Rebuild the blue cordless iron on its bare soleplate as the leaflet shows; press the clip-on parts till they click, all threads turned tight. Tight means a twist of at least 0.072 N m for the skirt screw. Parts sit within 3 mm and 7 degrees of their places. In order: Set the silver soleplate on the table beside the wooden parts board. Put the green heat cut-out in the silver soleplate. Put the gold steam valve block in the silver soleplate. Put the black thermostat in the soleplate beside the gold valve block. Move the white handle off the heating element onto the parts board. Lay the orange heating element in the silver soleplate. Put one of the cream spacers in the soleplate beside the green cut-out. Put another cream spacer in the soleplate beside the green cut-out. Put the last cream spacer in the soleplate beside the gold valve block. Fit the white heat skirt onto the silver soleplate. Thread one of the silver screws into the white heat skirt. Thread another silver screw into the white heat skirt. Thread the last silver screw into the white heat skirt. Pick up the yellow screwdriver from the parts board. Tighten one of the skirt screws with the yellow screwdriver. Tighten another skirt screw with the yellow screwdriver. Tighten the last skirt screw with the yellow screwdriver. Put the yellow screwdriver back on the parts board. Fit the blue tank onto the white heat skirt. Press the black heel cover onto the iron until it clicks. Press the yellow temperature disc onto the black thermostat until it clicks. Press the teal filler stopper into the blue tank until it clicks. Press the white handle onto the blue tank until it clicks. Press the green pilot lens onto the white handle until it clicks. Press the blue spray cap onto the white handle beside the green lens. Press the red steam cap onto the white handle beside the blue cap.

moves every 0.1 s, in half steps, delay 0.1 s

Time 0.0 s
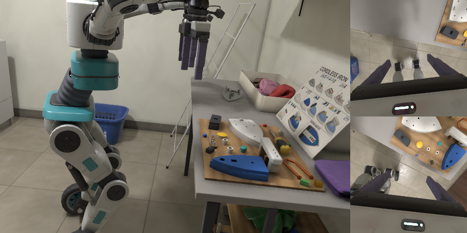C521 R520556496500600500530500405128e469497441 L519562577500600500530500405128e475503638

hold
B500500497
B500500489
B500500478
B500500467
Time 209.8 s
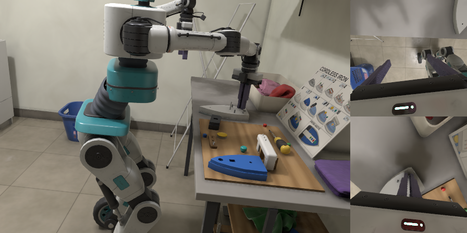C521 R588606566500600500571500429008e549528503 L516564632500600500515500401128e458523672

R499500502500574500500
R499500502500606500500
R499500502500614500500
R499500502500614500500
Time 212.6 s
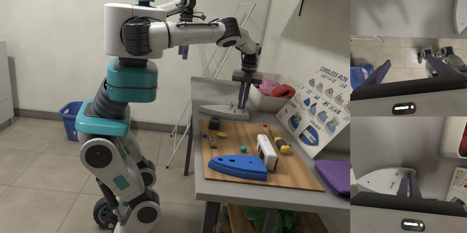C521 R588606566500600500598500481007e547519506 L516564632500600500515500401128e458523672

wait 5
R500496500
hold
hold
R500496500500500500510
R500496500500500500506
hold
hold
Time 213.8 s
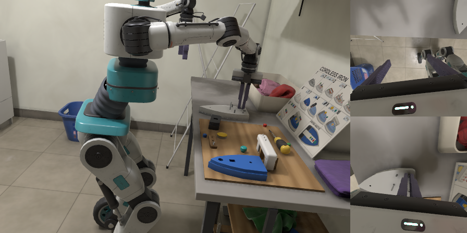C521 R588606566500600500597500476007e547519506 L516564632500600500515500401128e458523672

hold
hold
R498502499499476502500
R498502499499434502500
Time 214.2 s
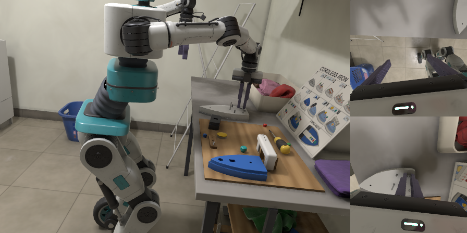C521 R588605566500600501597500476013e547518506 L516564632500600500515500401128e458523672

R500502500500404500500
R500502500501394498500
R500500500500394500500
R500500500500394500500
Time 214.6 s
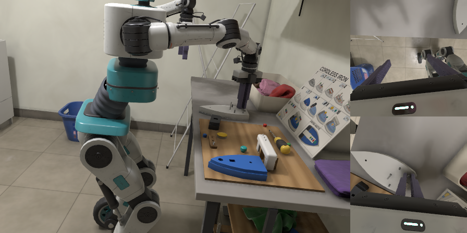C521 R588606566500600500592500539013e547520505 L516564632500600500515500401128e458523672

R499500502500394500500
R500500500500394500500
R500500500500394500500
R500500500500394500500
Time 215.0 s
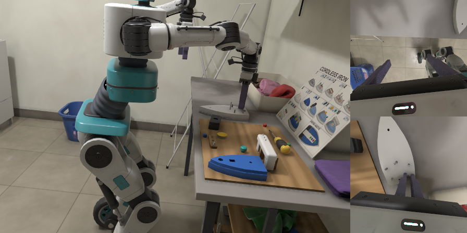C521 R588606566499600500526500596013e548522505 L516564632500600500515500401128e458523672

R500500500501394498500
R500500500501394498500
R500500500500394500500
R501500498500394500500
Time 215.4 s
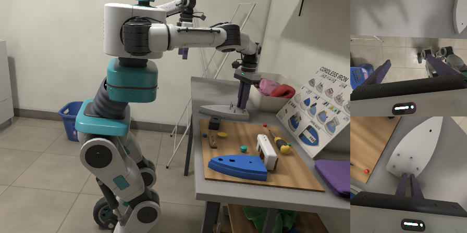C521 R588606566500600500448500586013e548523504 L516564632500600500515500401128e458523672

R500500500500394500500e500498500
R500502500500394500500
R500500503500394500500
R500500500500394500500
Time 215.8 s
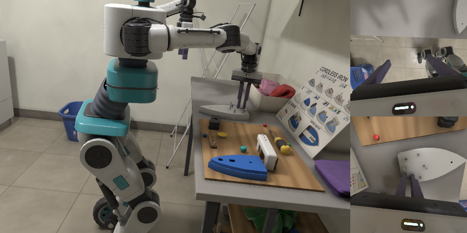C521 R588606566500600500402500522013e548524504 L516564632500600500515500401128e458523672

R501500498500418500500
R500500500499460502500
hold
R499500502500500500500
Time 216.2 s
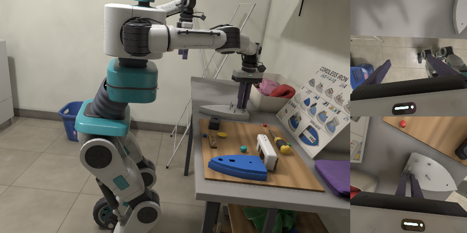C521 R588606566500600500403500474013e548525504 L516564632500600500515500401128e458523672

hold
hold
R500500500500500500486
hold
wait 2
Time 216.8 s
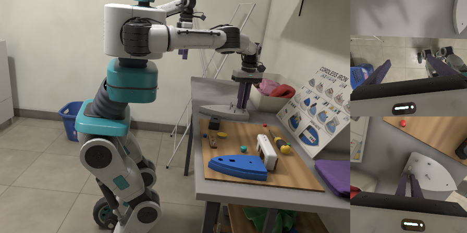C521 R588606566500600500403500474013e548525504 L516564632500600500515500401128e458523672

hold
hold
R500500500500524500500
R501500498500566500500
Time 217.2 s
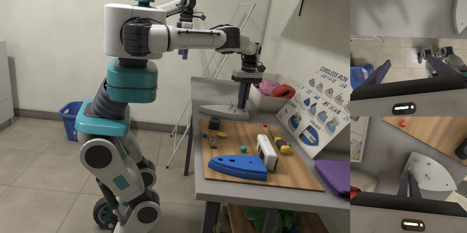C521 R588606566500600500403500474007e548525504 L516564632500600500515500401128e458523672

R501500498500594500500
R501500498500604500500
R500500500500606500500
R500500500500604500500
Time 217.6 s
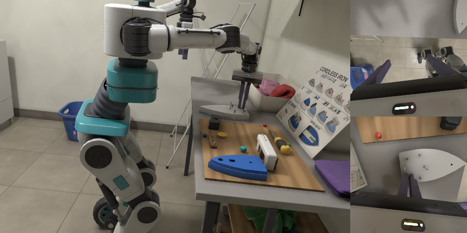C521 R588606566500600500407500536007e548524504 L516564632500600500515500401128e458523672

R500500500500604500500
R500500500500604500500
R500500500500604500500
R498500499500606500500e499488502
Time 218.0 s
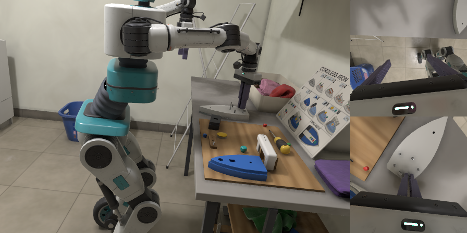C521 R588606566500600500460500592007e548523504 L516564632500600500515500401128e458523672

R498500499500606500500
R498500499500604500500
R500502500500604500500
R500502500500606500500
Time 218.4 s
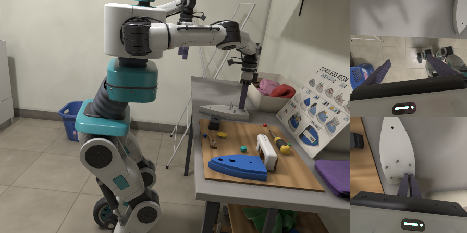C521 R588606566500600500538500592007e548521505 L516564632500600500515500401128e458523672

R499502502500606500500
R499502502500604500500
R500502500500604500500
R498502499502606501500e498488506
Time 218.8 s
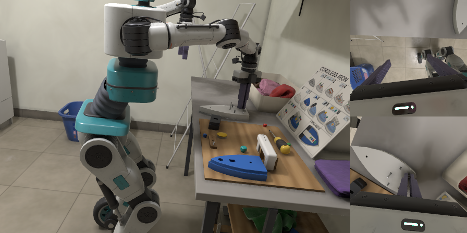C521 R588606566500600500593500537007e547520506 L516564632500600500515500401128e458523672

R498502499500582500500
R498500499499540502500
hold
hold
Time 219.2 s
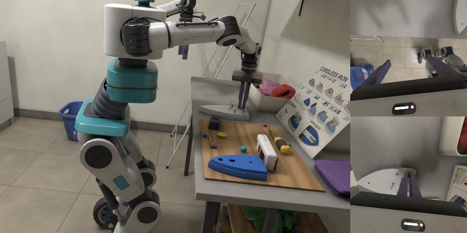C521 R588606566500600500598500482007e547518507 L516564632500600500515500401128e458523672

hold
hold
R500500500500500500511
hold
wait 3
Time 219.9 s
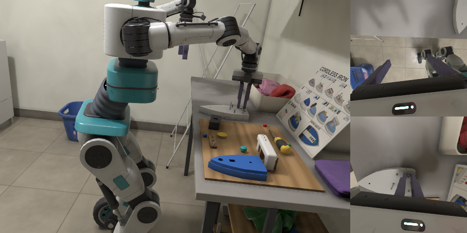C521 R588606566500600500598500481018e547518507 L516564632500600500515500401128e458523672

R500500500
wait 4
R500502500
hold
hold
hold
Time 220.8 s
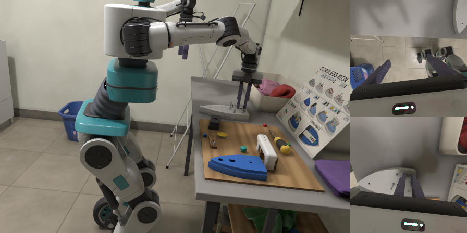C521 R588606566500600500598500481018e547519507 L516564632500600500515500401128e458523672

R500468500500498500503
R498438496500492500500
R492428481500470500500
R485440465500448500500
